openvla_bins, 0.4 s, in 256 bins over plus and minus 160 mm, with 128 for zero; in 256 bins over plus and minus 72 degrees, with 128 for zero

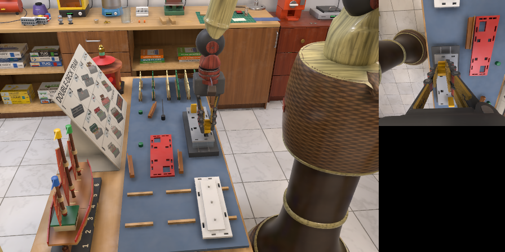R 58 -5 1105, -1 84 55, -100 5 -9, 19. Base. Camera 711, 1 -83 -56

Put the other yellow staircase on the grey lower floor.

128 137 134 128 128 128 16 128 128 128
